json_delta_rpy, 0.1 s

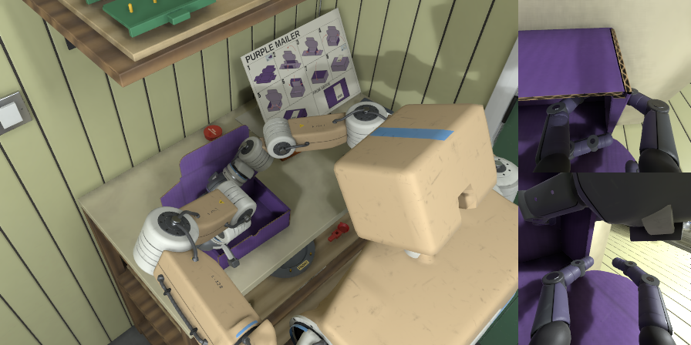R 522 109 103, 19 78 -60, -17 63 76, 27, tips 0 -25 147, 0 19 147. L 482 101 24, 47 3 -88, 3 100 5, 31, tips 0 25 146, 0 -22 146. Base. Camera -123 451 1053, 50 -45 -74, -67 -75 0

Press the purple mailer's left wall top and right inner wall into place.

{"right": {"position": {"x": -0.1, "y": -2.0, "z": 7.7}, "grip": 0.46, "thumb": {"thumb_x": 0.0, "thumb_y": 1.5, "thumb_z": 0.0}}, "left": {"position": {"x": -0.1, "y": 0.0, "z": 0.7}, "rotation": {"roll": -0.5, "pitch": 1.3, "yaw": -0.2}}}
